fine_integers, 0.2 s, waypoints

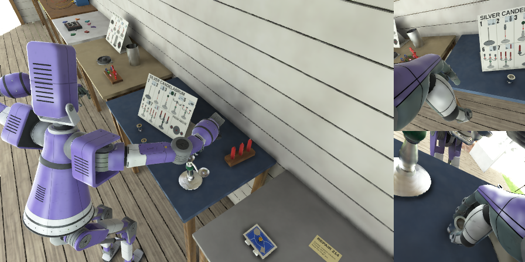R 479 -391 44, 0 0 -100, -59 81 0, 24, tips 16 26 124, 24 65 125, 6 65 125, -10 41 58. L 381 264 252, 4 -34 -94, -100 -9 -1, 37, tips 15 -11 124, 15 -82 125, 6 -44 74, -10 -40 66. Base. Camera -294 -773 1035, 64 32 -70, 43 -90 -1
47933,-39080,4354,-9737,29821,-2,2359,1551,2628,12401,2387,6469,12519,582,6504,12506,-988,4101,5787,38123,26437,25200,21295,-19511,3835,3686,1515,-1100,12391,1549,-8195,12547,640,-4375,7426,-998,-3991,6581,0,0,0

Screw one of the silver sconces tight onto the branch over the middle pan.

47730,-39239,6850,-8755,30124,-7,908,1622,3699,12143,2311,5963,12395,606,5932,12290,-987,4179,5682,38103,26444,25206,21296,-19511,3838,3688,1512,-1107,12392,1550,-8211,12548,642,-4381,7381,-1003,-4052,6503,-3,0,1
